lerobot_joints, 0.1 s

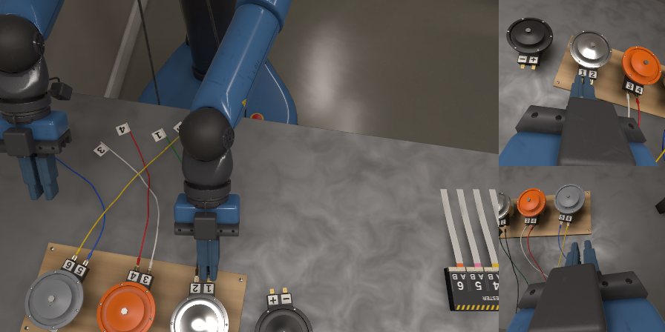R joints -5 -1 111 -3 -68 5, 571 -186 120, 67 0 -74, 0 -100 0, 12. L joints -18 16 75 -20 -45 27, 678 73 60, 76 1 -65, 1 -100 0, 4. Torso joints 761. Camera 774 140 775, -36 -1 -93, -3 100 0
{"right_j1.pos": -4.9, "right_j2.pos": -0.6, "right_j3.pos": 110.5, "right_j4.pos": -3.4, "right_j5.pos": -68.1, "right_j6.pos": 4.8, "right_grip.pos": 13, "left_j1.pos": -18.5, "left_j2.pos": 16.1, "left_j3.pos": 75.0, "left_j4.pos": -20.2, "left_j5.pos": -45.4, "left_j6.pos": 27.1, "left_grip.pos": 4, "t1.pos": 760.7}

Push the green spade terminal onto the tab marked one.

{"right_j1.pos": -4.9, "right_j2.pos": -0.4, "right_j3.pos": 110.2, "right_j4.pos": -3.4, "right_j5.pos": -68.1, "right_j6.pos": 4.8, "right_grip.pos": 13, "left_j1.pos": -18.3, "left_j2.pos": 16.7, "left_j3.pos": 73.8, "left_j4.pos": -20.8, "left_j5.pos": -44.1, "left_j6.pos": 27.5, "left_grip.pos": 4, "t1.pos": 760.7}
